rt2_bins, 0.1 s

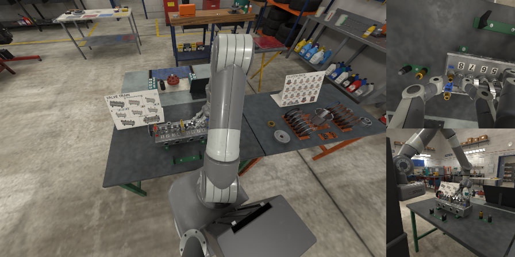R 494 -248 203, 0 0 -100, 15 99 0, 8, tips 0 -17 175, 30 118 163, 0 14 177, -30 118 163. Base. Head -26 55. Camera 5 124 959, 52 -25 -82, -44 -90 0

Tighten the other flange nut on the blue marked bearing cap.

0 129 128 128 128 128 83 255 128 128 128 128 126 129 128 128 128 128 126 129 128 128 128 128 128
